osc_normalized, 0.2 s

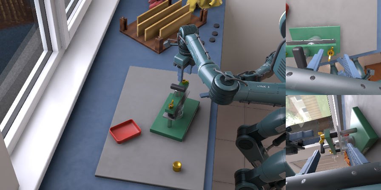R 412 26 126, 91 42 0, 0 -1 -100, 74. L 498 34 193, 0 -1 -100, -47 -88 1, 52. Base. Camera 429 1337 1305, 13 -71 -69, -98 -19 1

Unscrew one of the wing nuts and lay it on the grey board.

[0.000, 0.000, 0.000, 0.000, 0.000, 0.000, -0.35, 0.004, 0.025, -0.093, 0.000, 0.000, 0.000, 0.05, 0.000, 0.000, 0.000]
